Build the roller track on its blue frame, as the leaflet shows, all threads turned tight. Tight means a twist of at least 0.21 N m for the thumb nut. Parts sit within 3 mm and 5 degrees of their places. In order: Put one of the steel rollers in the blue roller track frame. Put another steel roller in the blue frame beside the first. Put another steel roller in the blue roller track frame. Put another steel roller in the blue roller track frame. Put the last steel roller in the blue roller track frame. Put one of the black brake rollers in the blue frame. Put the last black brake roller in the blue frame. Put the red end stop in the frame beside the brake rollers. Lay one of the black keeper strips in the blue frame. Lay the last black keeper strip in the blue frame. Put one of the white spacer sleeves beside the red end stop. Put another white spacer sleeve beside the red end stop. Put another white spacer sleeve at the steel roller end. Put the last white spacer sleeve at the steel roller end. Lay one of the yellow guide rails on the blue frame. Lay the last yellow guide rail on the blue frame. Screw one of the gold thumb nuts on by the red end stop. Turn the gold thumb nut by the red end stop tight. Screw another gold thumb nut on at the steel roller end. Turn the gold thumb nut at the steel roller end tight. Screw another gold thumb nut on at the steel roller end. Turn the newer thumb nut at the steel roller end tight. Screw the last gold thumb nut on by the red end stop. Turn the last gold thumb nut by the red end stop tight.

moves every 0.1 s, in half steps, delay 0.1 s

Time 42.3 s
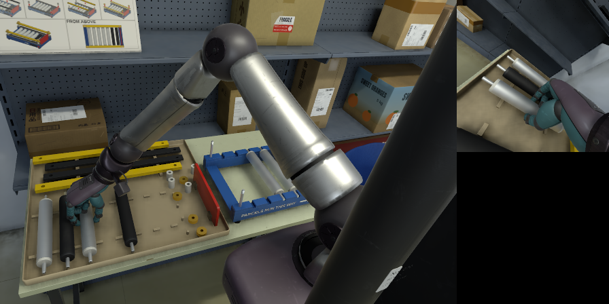C537 R429672391500600500407500463015t515526625i514570626m506543574r490540566l479539560e507551391

Rt502515495i503482495m500500498r500501498l500500498
Rt502524492i504473491m500500497r500500497
R502496498t503526491i505471490m500500497l501500497
R502482498m500500497r500500497
R502464498m500500497r500500497l501501498
R504442499t501525491m500500497l500500498
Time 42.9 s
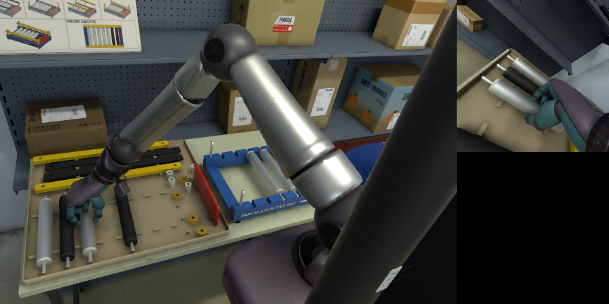C537 R429672391500600500407500463013t516528624i517568626m506543571r490540563l479539557e507551391

R508430501t502526491i501473490m500500497r500500497l500500498e511448469
R527428510
R551434522t505526491m500500497r500501497l500501498
R583438537
R608442549
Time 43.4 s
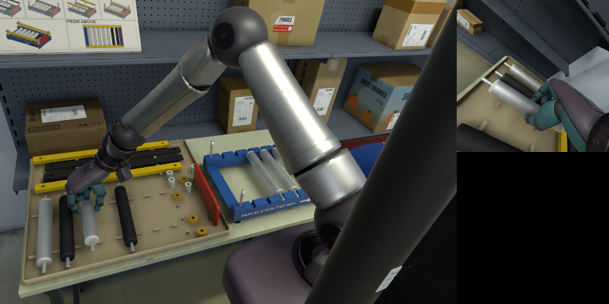C537 R431661392500600500407500463013t515527625i515568626m506543566r490540559l479540554e510542387

R625444555t502526491m500501498r500501498l500501498
R631446558e589446503
R634450561e585450499
R636454561m500501499r500501499
R638458561
